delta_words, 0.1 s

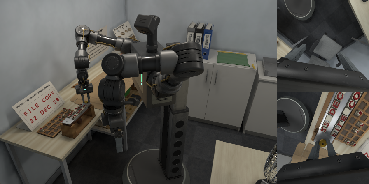R -373 847 1274, -2 100 0, -96 -2 -28, 24. L -92 580 622, 0 100 0, 25 0 -97, 110. Base. Camera 976, -1 52 85, 100 2 0

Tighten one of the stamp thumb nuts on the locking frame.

R right 1 cw 10 close 12 L right 1 B500500500
